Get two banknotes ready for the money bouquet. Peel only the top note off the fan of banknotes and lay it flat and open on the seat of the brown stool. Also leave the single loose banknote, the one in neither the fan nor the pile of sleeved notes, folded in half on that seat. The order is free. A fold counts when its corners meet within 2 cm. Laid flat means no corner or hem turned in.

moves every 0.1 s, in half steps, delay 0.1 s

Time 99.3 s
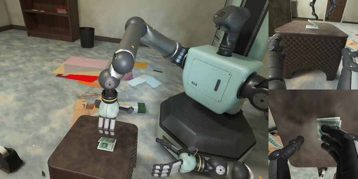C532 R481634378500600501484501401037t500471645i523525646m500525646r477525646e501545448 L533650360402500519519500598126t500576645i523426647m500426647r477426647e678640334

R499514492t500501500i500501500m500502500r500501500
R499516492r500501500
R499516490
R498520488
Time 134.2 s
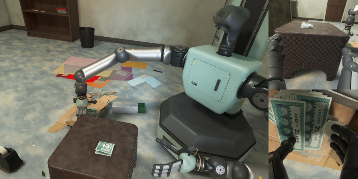C532 R423700475500600505503505400078t500451645i523547647m500547647r477547647e484596499 L533649360402501519519500598126t500576645i523426647m500426647r477426647e678640334

R500478502
R501460504498500500500
R499460510490504503500
R500470516484508504500
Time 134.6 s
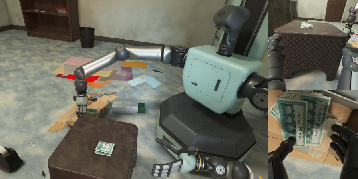C532 R423695475499600504503504400078t500451645i523547647m500547647r477547647e484594501 L533649360402501519519500598126t500576645i523426647m500426647r477426647e678640334

R500472524479512507500
R498470529473512508500
R499470535471514508500
R499470533471514508500
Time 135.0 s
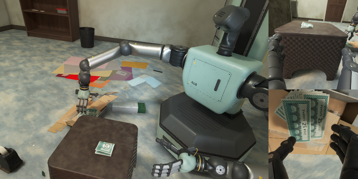C532 R423689482492598484493484402078t500451645i523547647m500547647r477547647e491591523 L533649360402501519519500598126t500576645i523426647m500426647r477426647e678640334

R498470531473512508500
R498472529475512508500
R499478522481510505500
R500484516484506504500
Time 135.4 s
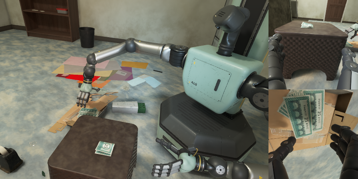C532 R422683488485594468486466407078t500451645i523547647m500547647r477547647e499590536 L533649360402501519519500598126t500576645i523426647m500426647r477426647e678640334

R499490508
hold
R500496500500502500500
hold
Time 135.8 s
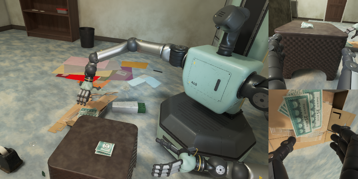C532 R422682488484592465485462408078t500451645i523547647m500547647r477547647e501590538 L533650360402501519519500598126t500576645i523426647m500426647r477426647e678640334

hold
Ri500501500r500501500
Rt500496501i500509500m500505500r500509500
Rt500487502i500523498m500513501r500523498
R502498500t500479501i500543489m500521500r500543490
Rt500480500i500540487m500521499r500540487
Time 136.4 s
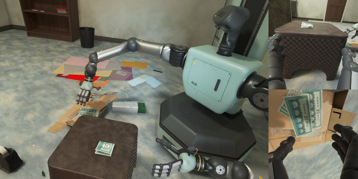C532 R422682489484592465485463409088t500447646i523556647m500552648r477556647e501590538 L533649360402501519519500598126t500576645i523426647m500426647r477426647e678640334

Ri500527488m500515498r500529486
Rt500492499i500513492m500507499r500515489
Rt500495499i500508494r500509493
Ri500506495
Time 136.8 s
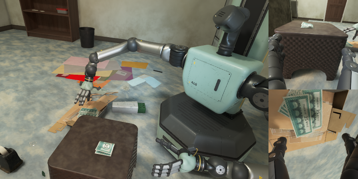C532 R422682488484592465485463409126t500428646i523596634m500573646r477597633e501590538 L533649360402501519519500598126t500576645i523426647m500426647r477426647e678640334

Rt500500499m500498500
R497500505494500503500t500505499i500502498m500494500
R496500511491502505500t500508500m500491500
R496502513489502506500t500510500m500490500
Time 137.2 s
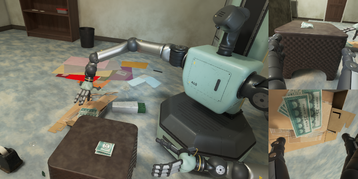C532 R422682489483591463485461409126t500427645i523602629m500571647r477603629e501590538 L533650360402501519519500598126t500576645i523426647m500426647r477426647e678640334

R496500511489502506500t500510500m500490500
R496502513489502508500t500509500m500490500
R498500510489502508500t500507500m500489500
R496500511489502506500t500506500m500489500
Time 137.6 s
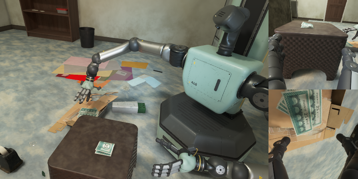C532 R421683492478587456486452413100t500440646i523602629m500557647r477603629e505591543 L533649360402501519519500598126t500576645i523426647m500426647r477426647e678640334

R496502511489502506500t500506499m500489500
R496502513489502508500t500507499m500489500
R496500513489502508500t500508499m500488500
R496500511489504506500t500508500m500488500
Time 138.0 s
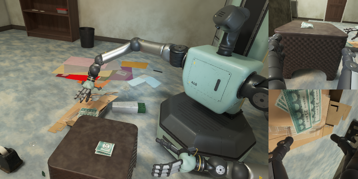C532 R420684494474582450486445417082t500446645i523602629m500545647r477603629e507591545 L533649360402501519519500598126t500576645i523426647m500426647r477426647e678640334

R496502511489504506500t500509500m500488500
R496502511489502506500t500509500m500488500
R496502513489502506500t500509500m500495500
R498502510491502505500t500509500m500495500
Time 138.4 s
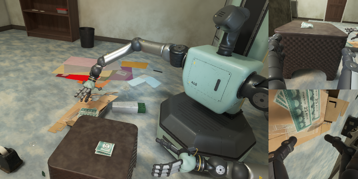C532 R418685496469577444487438423059t500455645i523602629m500531647r477603629e509591547 L533649360402501519519500598126t500576645i523426647m500426647r477426647e678640334

R499502508493502505500t500510500m500496500
R499506504t500511500
R500508502498500502500t500511500
R500508500t500503499i500499501m500494498r500499501
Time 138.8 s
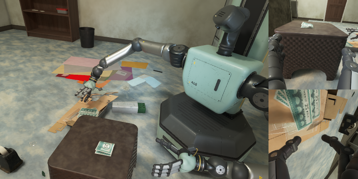C532 R418686498466573440488433426043t500465645i523602629m500526647r477603629e510592547 L533649360402501519519500598126t500576645i523426647m500426647r477426647e678640334

R500508502t500501500i500501500m500500499r500499500
R500508500t500503500m500501500r500499500
R500506500t500503500i500500501m500499500
R502506500t500506499i500496504m500493499r500499501
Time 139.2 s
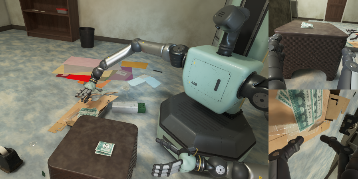C532 R418689498466572440489433427036t500470645i523603629m500524646r477601630e509593547 L533649360402501519519500598126t500576645i523426647m500426647r477426647e678640334

R502508502t500502500i500499501m500501501r500501500
R500508502m500503501
R500508500i500502498
R500508500
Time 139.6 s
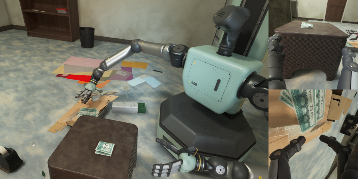C532 R418691498466572440489433427032t500473645i523602630m500523647r477603629e509594546 L533649360402501519519500598126t500576645i523426647m500426647r477426647e678640334

R500510500
R500520502i500502498
R500532502
R500534500
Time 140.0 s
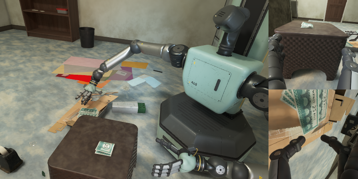C532 R418694498466572440489433427034t500473645i523601631m500524647r477602629e507595544 L533649360402501519519500598126t500576645i523426647m500426647r477426647e678640334

R502530500
R500522498
R499514496
R499506490e490502489
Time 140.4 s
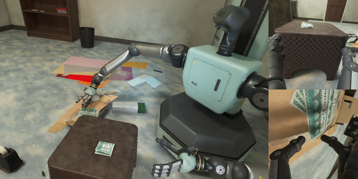C532 R418702498466572440488433427034t500473645i523601631m500524647r477602629e505600541 L533649360402501519519500598126t500576645i523426647m500426647r477426647e678640334

R498502488
hold
hold
hold
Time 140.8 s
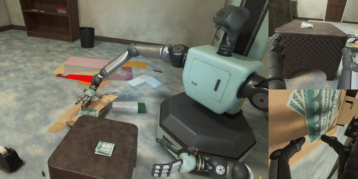C532 R417703496466572440488433427034t500473645i523601631m500524647r477602629e504600540 L533649360402501519519500598126t500576645i523426647m500426647r477426647e678640334

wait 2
R500498498t500503500i500502498m500496500
Rt500505500m500495500
R500496498m500495500
Rt500505500m500495500
Rt500505500m500495500
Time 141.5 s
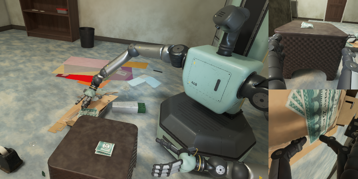C532 R417703496466572440488433427026t500477645i523600631m500520647r477602629e504600540 L533649360402501519519500598126t500576645i523426647m500426647r477426647e678640334

Rt500505500m500495500
Rt500505500m500495500
Rt500505500m500495500
Rt500505500m500495500
